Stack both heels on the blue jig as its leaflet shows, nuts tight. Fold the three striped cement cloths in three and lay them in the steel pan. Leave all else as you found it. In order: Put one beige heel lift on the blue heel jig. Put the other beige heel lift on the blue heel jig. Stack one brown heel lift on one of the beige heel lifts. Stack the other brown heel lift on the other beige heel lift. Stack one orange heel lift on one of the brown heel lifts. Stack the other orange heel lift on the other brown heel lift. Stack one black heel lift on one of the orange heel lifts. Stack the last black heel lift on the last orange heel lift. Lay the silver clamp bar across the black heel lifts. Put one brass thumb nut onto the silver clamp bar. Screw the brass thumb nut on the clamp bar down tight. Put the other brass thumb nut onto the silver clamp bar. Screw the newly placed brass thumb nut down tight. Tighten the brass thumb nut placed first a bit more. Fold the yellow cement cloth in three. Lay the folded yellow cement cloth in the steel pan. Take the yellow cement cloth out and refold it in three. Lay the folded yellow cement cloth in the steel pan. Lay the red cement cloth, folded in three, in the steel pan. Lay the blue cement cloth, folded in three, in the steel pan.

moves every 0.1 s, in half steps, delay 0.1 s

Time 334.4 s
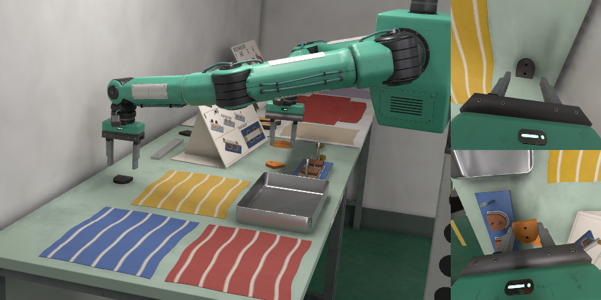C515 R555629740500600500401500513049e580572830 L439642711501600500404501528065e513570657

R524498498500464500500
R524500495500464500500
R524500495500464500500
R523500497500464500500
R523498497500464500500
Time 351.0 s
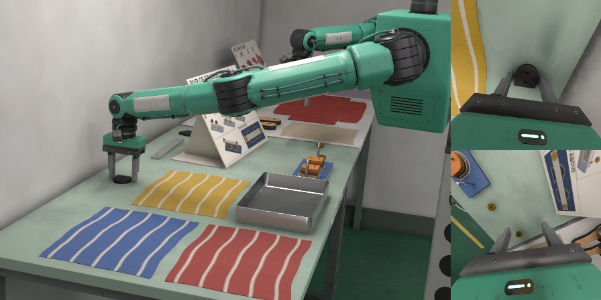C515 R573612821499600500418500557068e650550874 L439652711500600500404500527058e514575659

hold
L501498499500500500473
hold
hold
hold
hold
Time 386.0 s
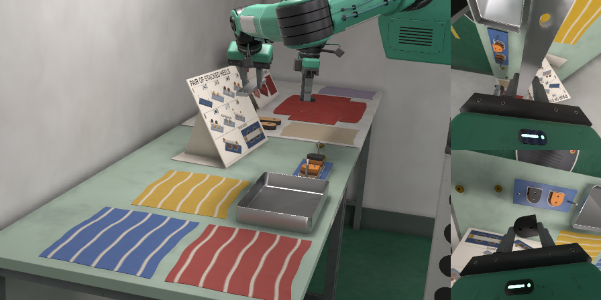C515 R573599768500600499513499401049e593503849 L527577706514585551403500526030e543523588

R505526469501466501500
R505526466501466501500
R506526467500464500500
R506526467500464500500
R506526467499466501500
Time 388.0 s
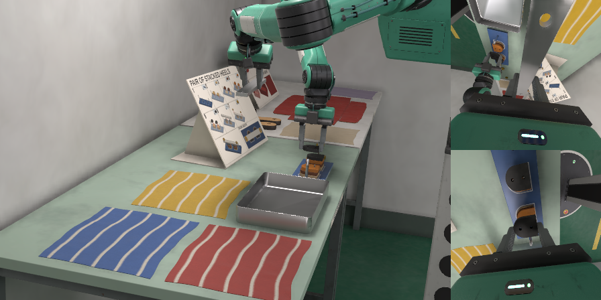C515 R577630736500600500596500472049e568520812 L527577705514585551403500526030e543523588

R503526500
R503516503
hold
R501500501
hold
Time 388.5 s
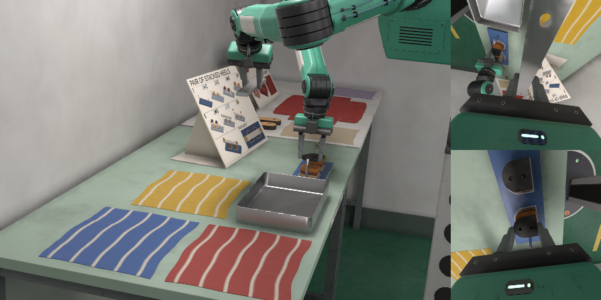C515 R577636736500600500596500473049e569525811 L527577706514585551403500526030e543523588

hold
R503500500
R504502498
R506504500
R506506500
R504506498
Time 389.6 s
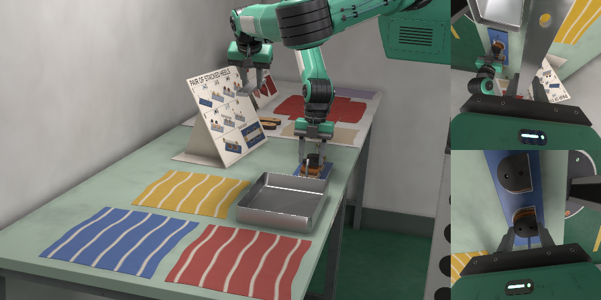C515 R578640735500600500596500473049e569528809 L527577706514585551403500526030e543523588

R501508501
hold
R503500500
hold
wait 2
R503500503501500499511
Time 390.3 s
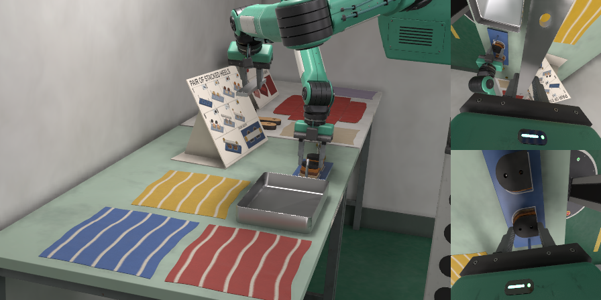C515 R577641735500600500596500473050e569529809 L527577706514585551403500526030e543523588

hold
R503498500
hold
hold
hold
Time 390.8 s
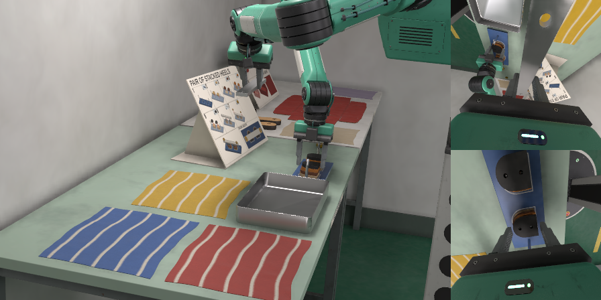C515 R578641735501600500596499473061e569529809 L527577706514585551403500526030e543523588

R501490501 L504500501
R503478503 L506504503
R504460504 L509512503
R506444508499502501500 L510516504
R509440520499508501500 L511520505
R512448534500516500497 L511522505
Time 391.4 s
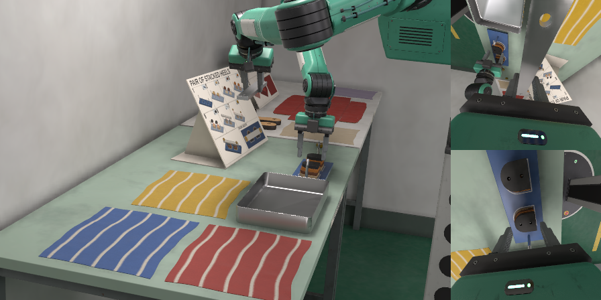C515 R578633736500600500596500472061e569523811 L528580706514585551403500526030e543524588

R515468545500526500500 L513522504
R517486555500532500500 L513522504
R519496562500536500500 L511524505
R520498563500536500500 L511524505
R519498562500536500500e557522576 L510522504
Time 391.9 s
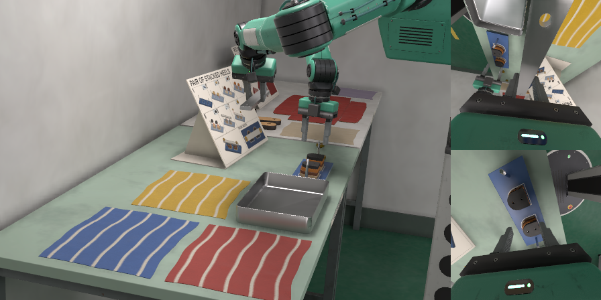C515 R581626748500600500586500450058e575518826 L530587707514585551403500526030e543527589

R519498562500538500497e567528580 L511522503
R519498565500538500500e571524576 L513522504
R519498565500536500500e580526573 L513522504
R519500565500536500500e580520567 L514522508
R519498562500536500500 L519522512
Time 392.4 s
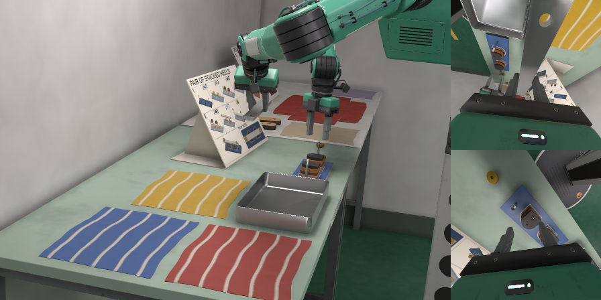C515 R586625766500600500562499421055e597525849 L532595708514585551403500526030e544531591

R519498562501538501500 L527522520
R519498562501538501497 L536520529
R519498562500536500500 L545518537500502500500
R519500562499536501500 L552518541
R519510559499538501500 L552516544
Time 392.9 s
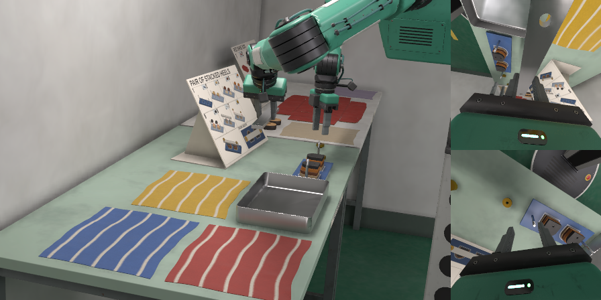C515 R590625783500600500532500405052e615523862 L541601715514585551404500526030e541539597

R520522555500538500500 L552518544500502500500
R518542545500534500500 L551518542e486536544
R517556535500530500500 L551518542
R513552524500522500500 L551516542
R510536515500516500500 L552518541500502500500
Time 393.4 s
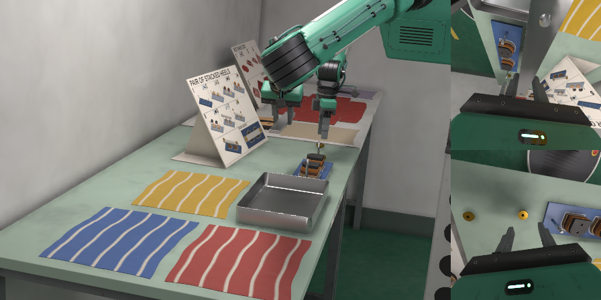C515 R594635795500600499500499400052e627528865 L554606727514585551404500527030e539550608

R506518505 L551518542
R503504500501502501500 L551518542
L551518540
L551518540500502500500
L549518538
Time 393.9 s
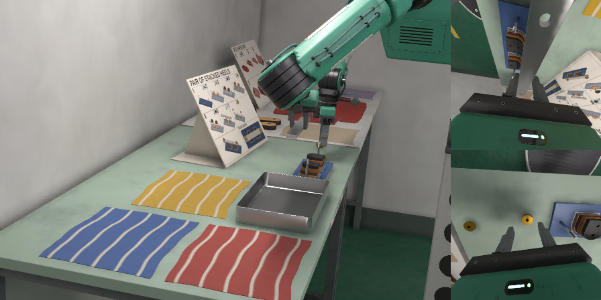C515 R595639796499600500495500400052e628530865 L567612738515585551404500528030e540562621

L543520536
L535522527
L526524519
L520526514e506514520
L516526509
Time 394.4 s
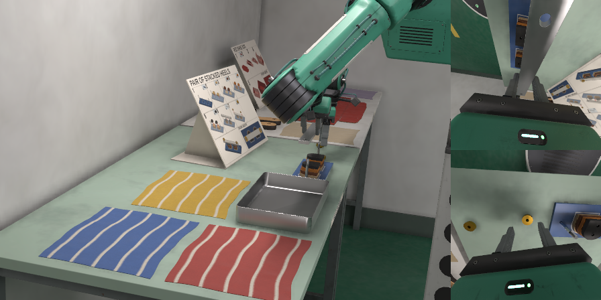C515 R595639796499600500495500400052e628530865 L576617746515585550404500529030e543570629

L512524508
L513522507
L510516504
L507510501
L503504500
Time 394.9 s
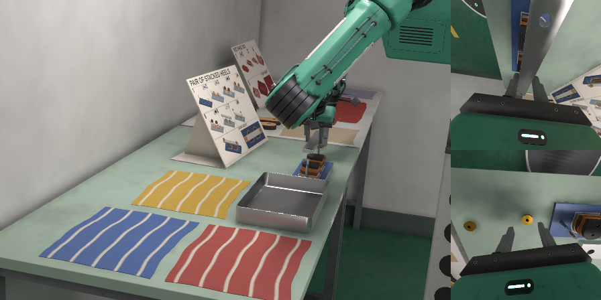C515 R595639796499600500495500400052e628530865 L579624749515585551404500529030e546573632

hold
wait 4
R500498497 L500496497
hold
hold
hold
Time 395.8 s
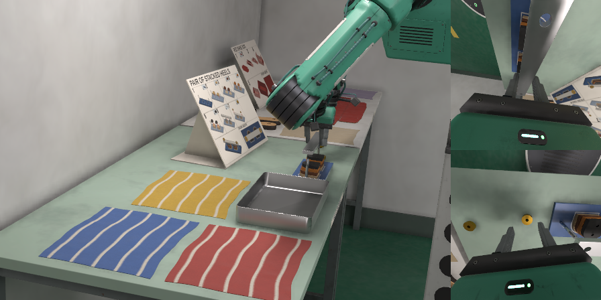C515 R595639796499600500495500400052e628530865 L579625749515585551404500528030e546573632

L503500497
L503502497
L501508499
L500510500501502501500
L501512501
L503512500
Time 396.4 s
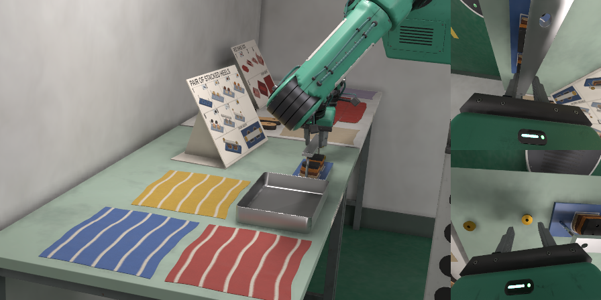C515 R595639796499600500495500400052e628530865 L579627749515585551404500529030e547574632

L501508499
L501504499
hold
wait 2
L503498497
L504500498
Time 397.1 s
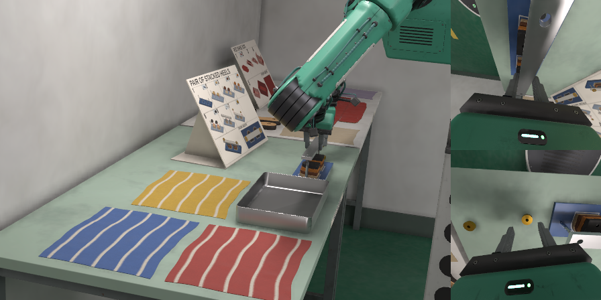C515 R595639796499600500495500400052e628530865 L579629749515585551404500529030e547574632

L503502500
L501504499
L501506499
L501506499
L501504499
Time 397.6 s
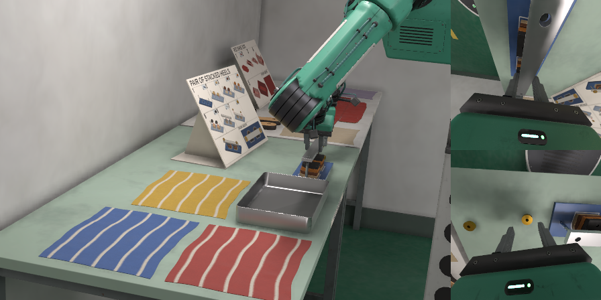C515 R595639796499600500495500400052e628530865 L580631750515585551404500529030e548575632

L501502499
hold
hold
L503498497
hold
hold
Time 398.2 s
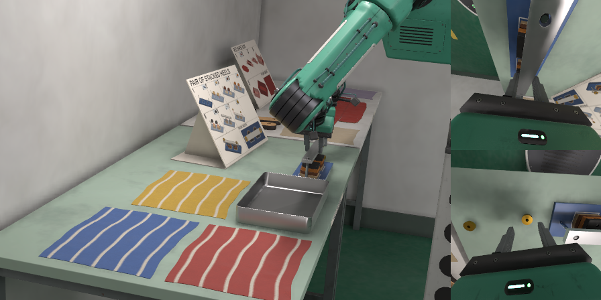C515 R595639796499600500495500400052e628530865 L580632750515585551404500529030e548575632

hold
L500500497
L500502497
L501506499
L501510499
L501512499
L501512499
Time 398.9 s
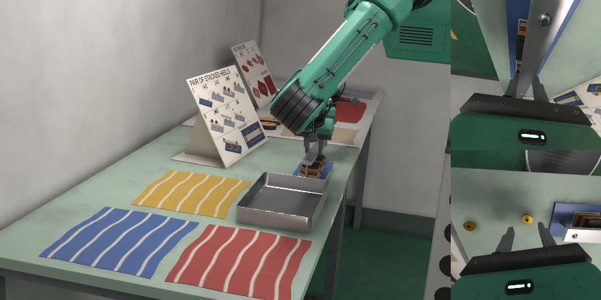C515 R595639796499600500495500400052e628530865 L580634749515585551404500529030e549576632

L501510499
L501510499
L500508497
L500504497
hold
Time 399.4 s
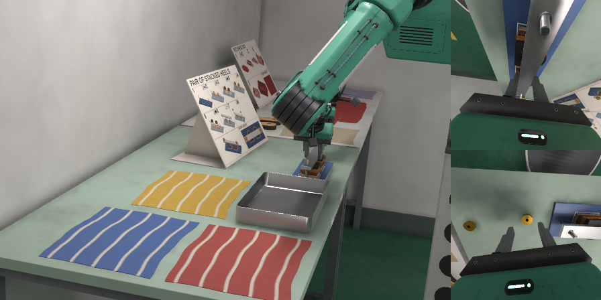C515 R595639796499600500495500400052e628530865 L579637750515585551404500529030e550576632

hold
L501500499500500500514
hold
hold
hold
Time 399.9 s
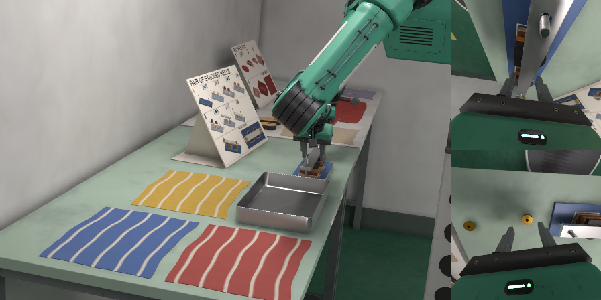C515 R595639796499600500495500400052e628530865 L579637750515585551404500529044e550577632

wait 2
R503500497500494500500 L500492494
R503504497500488500496 L498484490
R501508499500480500500e496506496 L495470482
R500510497500472500500e501512496 L495454473
R501512496500466500500e496510496 L491440466
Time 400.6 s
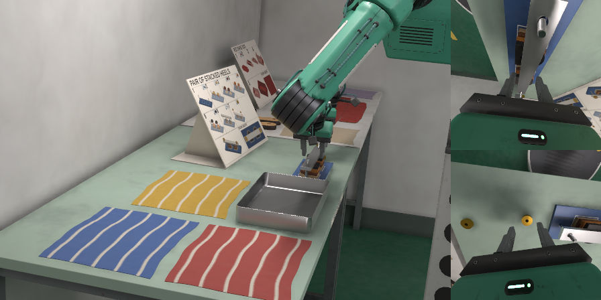C515 R595640796500600499507500400048e628531865 L579633747515585551404500529044e548574629

R501512496500464500497e487504493 L489432462499504501500e469458468
R501514496501462499500e490510493 L482436455496510502500
R503514497503464500500e497514494 L475448451494516503500
R503516497501466501500e494510495 L467468447492522506500
R501516499500470500500e487504493 L465480444487528507500
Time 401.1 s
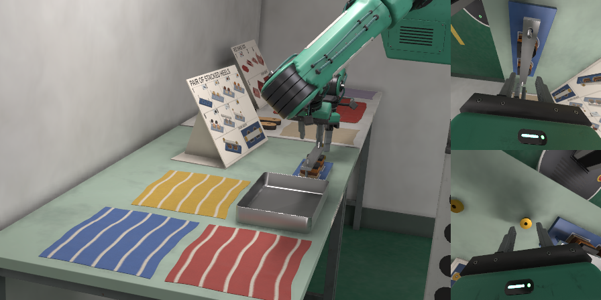C515 R595644795500600500536500407045e627533864 L574618737517586548406499535044e541564621

R501518499500478500500 L462486444486532509500
R503522497500486500497 L460488446486532509500
R501522499 L462490444486532509500
R501520499 L460490443487532507500
R501516499500500500500 L460488443487532507500
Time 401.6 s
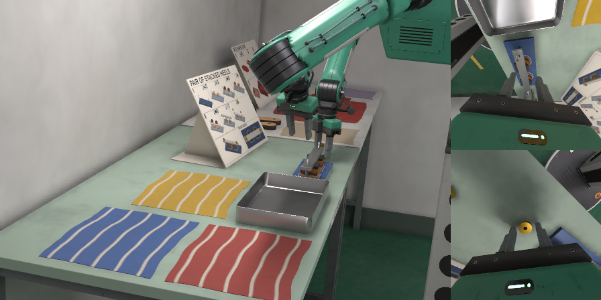C515 R595650795500600500552500415042e624536861 L563614721521593530422498563044e533546614

R501510499 L462490444488532510503
R501504499 L462492447489534509500
L463496451492534509500
L463500454495534509500
L466502460496534510504
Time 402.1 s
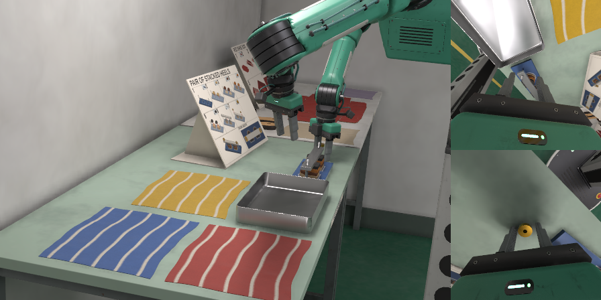C515 R595652795500600500553500415042e623537861 L552613707520597515445499583047e532537608

L468504461497534509500
L468504461499534510500
L468504461499534510500
L468504461499536510503
L468504461500536508500e502476486
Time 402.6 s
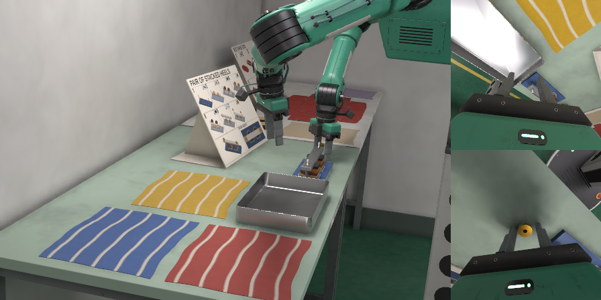C515 R595652795500600500552500415042e623537861 L543614697516598508475497597054e533532603

L468504461500534508500
L468504461497534509500
L466504463497534509504
L468504464499534510500
L469504463499536510500
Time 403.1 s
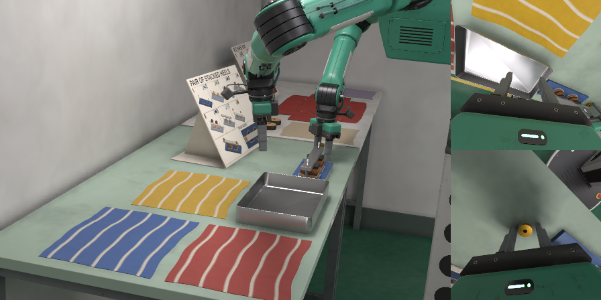C515 R595652795500600500552500415042e623537861 L534615688511599503504496600058e535527599

L468504461499536510500
L466504463500534508500
L469504465499532507500
L472502468499528507503
L481502476499522507500
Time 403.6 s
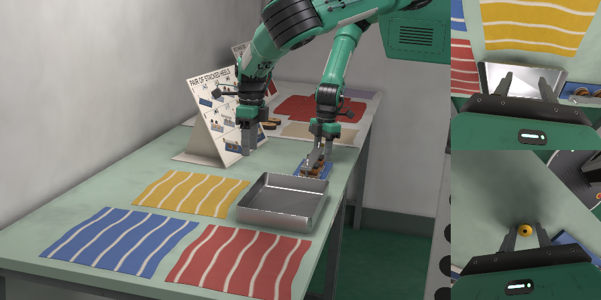C515 R595652794500600500552500415042e623537861 L524617677503600500538499592058e538523593

L490500485499514504500
L496500493500506503500
hold
L501498501500500500500
hold
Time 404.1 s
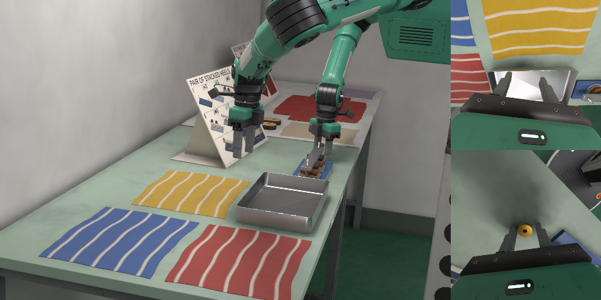C515 R595652794500600500552500415042e623537861 L522618674500600500546500589061e539522592

hold
L503498500
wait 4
R503500503 L504498501
hold
hold
hold
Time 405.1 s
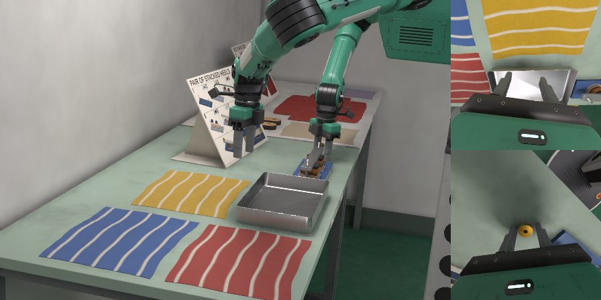C515 R595652795500600500552500415042e624537861 L522617674500600500546500589061e539522592

R503498500500500500470
hold
hold
hold
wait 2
R501490499
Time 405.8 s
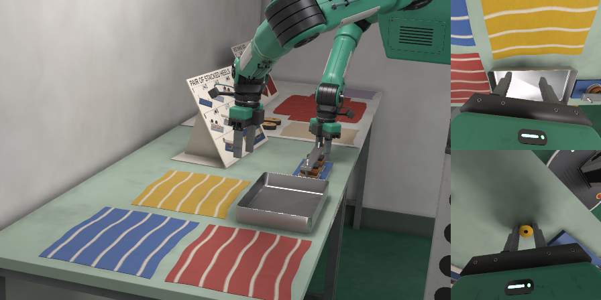C515 R596652795500600500552500415029e624537861 L522617674500600500546500589061e539522592

R501478499
R501460499
R501444499
R501430496
R498422490
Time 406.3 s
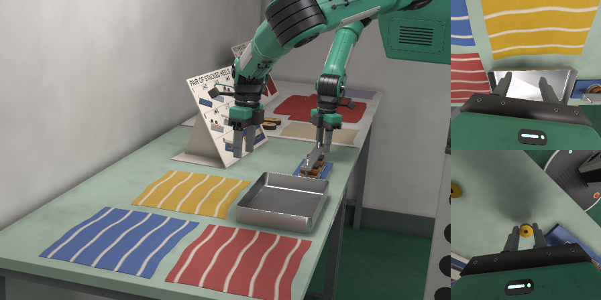C515 R595643795500600500552500415029e625533863 L522617675500600500546500589061e539522592

R495426482500498500500
R491438472500494500500
R488458461500490500500
R482478452500488500500
R480492445500486500500
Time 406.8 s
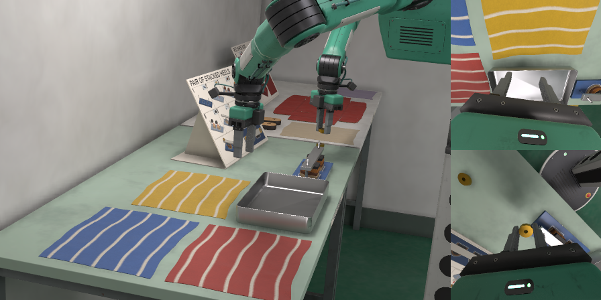C515 R592627786500600500558500418029e620526863 L522617675500600500546500589061e539522592

R479500444500484500500
R480502445500484500500
R483500451500486500500
R489500465499490501500
R494500478499494501500
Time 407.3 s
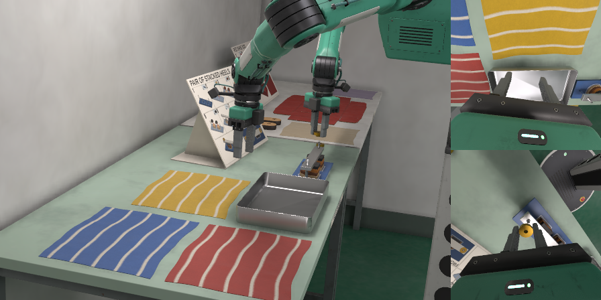C515 R587627773500600500568500427029e606530855 L522617674500600500546500589061e539522592

R498500490
hold
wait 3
R504500501
R506502503
R509506505
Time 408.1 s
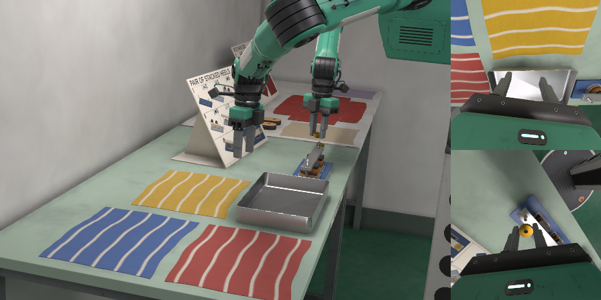C515 R586628772500600500569500427029e605530854 L522617674500600500546500589061e539522592

R510508507
R512510508
R510510507
R507508504
R503506503
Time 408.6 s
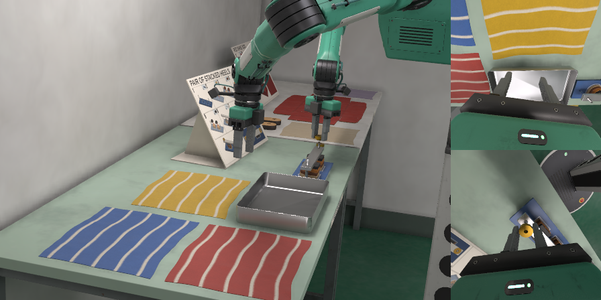C515 R588630773500600499569500427029e607531855 L522617674500600500546500589061e539522592

R503504503
R503504500
R503504500
R503504500
R501504501
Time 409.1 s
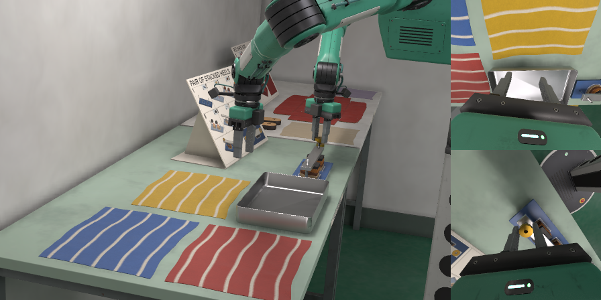C515 R589632774500600499569500427029e607532854 L522617674500600500546500589061e539522592

hold
R503500500
R503500500501500501500
hold
hold
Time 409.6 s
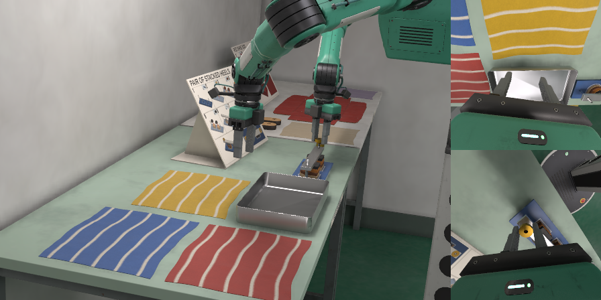C515 R589633774499600500569500427029e607533854 L522617674500600500546500589061e539522592

hold
R503500500
R501504501
R501506501
R503504500
R503502500
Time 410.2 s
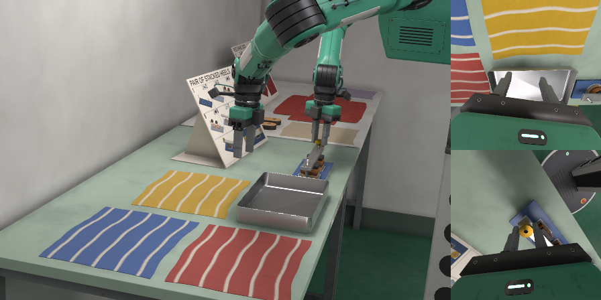C515 R589634774499600500569500427029e607534854 L522617674500600500546500589061e539522592

hold
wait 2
R501500501
R501502501
R503504500
R503504500
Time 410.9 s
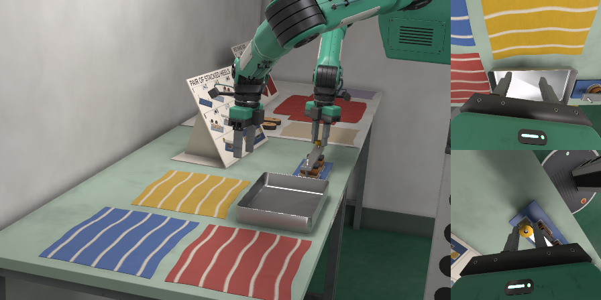C515 R589634774499600500569500427029e607534854 L522617674500600500546500589061e539522592

R501504501
R501504501
hold
R501504501 L501500501
hold
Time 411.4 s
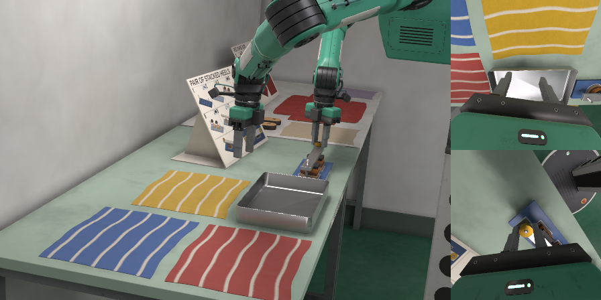C515 R589635774500600500569500427029e607534853 L522617674500600500546500589061e539522592

hold
hold
R501504501500518500500
R501504501500538500500
R501504501500562500500
R503504503500580500500
